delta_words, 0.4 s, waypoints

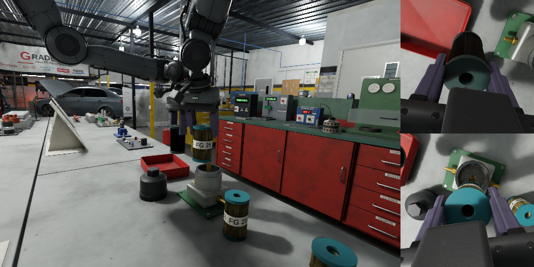R 14 97 560, 14 94 30, 90 0 -44, 58. L -78 125 720, 0 100 0, 62 0 -79, 57. Base. Camera 323, 1 18 98, 100 -3 0

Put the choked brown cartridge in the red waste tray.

R right 22 up 1 away 23 cw 1 close 9 L left 60 down 35 away 74 ccw 4 close 10 B500500500
